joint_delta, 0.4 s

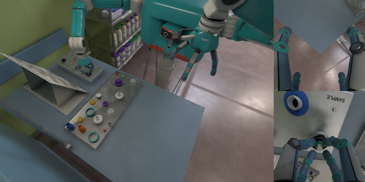R joints 67 76 -87 97 91 -63 -22, 443 -418 927, 0 1 -100, 55 83 1, 24, tips 0 -19 123, 18 0 123, 0 19 123, -18 0 123. L joints 101 53 -60 92 -70 110 -23, 433 177 1279, 0 1 -100, 0 -100 -1, 126, tips 0 73 123, 73 0 123, 0 -73 123, -73 0 123. Torso joints 533. Base. Camera 825 184 1578, -52 -28 -81, -52 85 3

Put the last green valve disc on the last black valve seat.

R527528515579498465548504t500498500i502500500m500502500r498500500 Lt500500500 B500500500
